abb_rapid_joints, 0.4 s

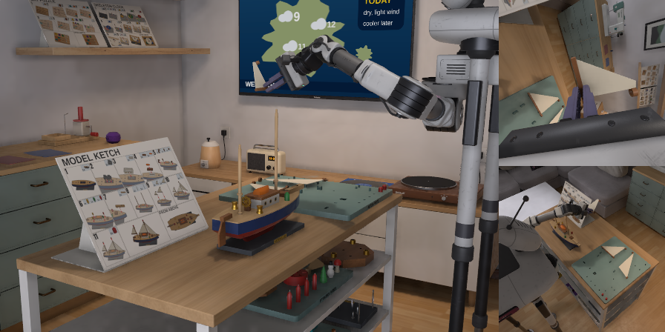R joints -98 99 63 123 100 58 -127, 723 212 411, 86 3 -52, 52 1 86, 7. Torso joints 636. Base. Camera -260 1790 521, 55 -82 -19, -83 -56 0
MoveAbsJ [-97.6,98.9,62.9,122.9,100.2,57.7,-127.5], vmax, fine, tool0;
g_MoveTo 6.9;
Set_torso [635.6];
Set_base [0.0,0.0,0.0];

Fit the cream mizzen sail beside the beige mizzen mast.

MoveAbsJ [-106.9,88.9,59.9,119.4,96.5,51.1,-110.3], vmax, fine, tool0;
g_MoveTo 0.0;
Set_base [-0.1,0.3,0.0];
